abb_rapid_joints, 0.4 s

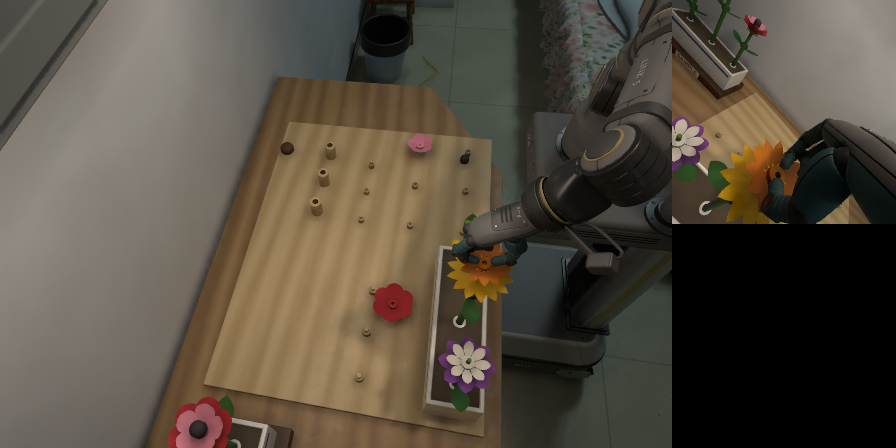R joints -67 18 2 76 -34 71 74, 315 421 303, -2 3 -100, 100 4 -2, 7, tips 15 25 91, 15 51 92, 5 37 53. Torso joints 573. Base. Camera 414 735 878, 16 -51 -85, -98 -18 -7
MoveAbsJ [-67.2,18.0,1.9,76.4,-34.4,71.4,74.5], vmax, fine, tool0;
g_MoveTo 6.7;
Set_thumb [14.7,24.8,90.9];
Set_index [15.1,50.9,91.9];
Set_middle [5.5,37.5,53.4];
Set_torso [573.3];
Set_base [0.0,0.0,0.0];

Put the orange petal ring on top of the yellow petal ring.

MoveAbsJ [-67.2,18.1,1.9,77.7,-34.7,70.4,75.2], vmax, fine, tool0;
g_MoveTo 0.0;
Set_thumb [14.8,29.8,89.2];
Set_index [15.9,46.1,89.7];
Set_middle [5.5,37.5,53.3];
Set_base [0.0,0.2,0.0];
